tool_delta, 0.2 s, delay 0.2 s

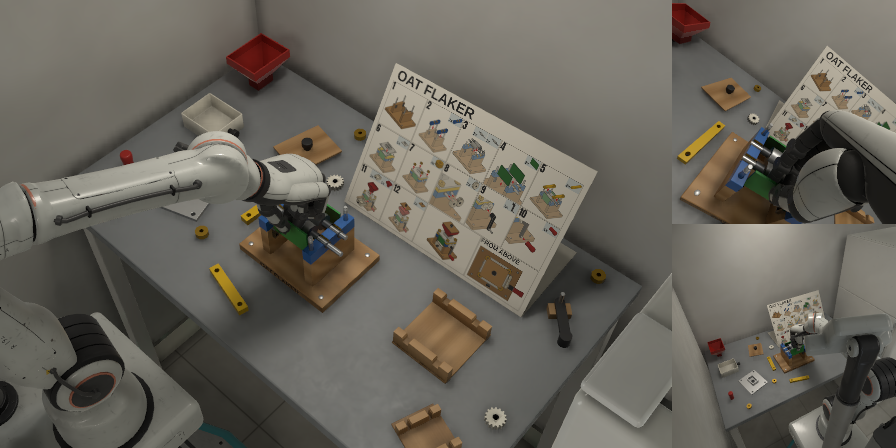R -105 1107 896, 1 100 -1, 71 0 71, 0, tips 22 57 177, 34 76 178, 9 77 177, -15 61 79, -31 60 72. Base. Camera 2101, -1 78 63, 100 2 0

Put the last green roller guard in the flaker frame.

R500500508500500500500t502519493i497490496m499491496r500501500l501500500 B500500500
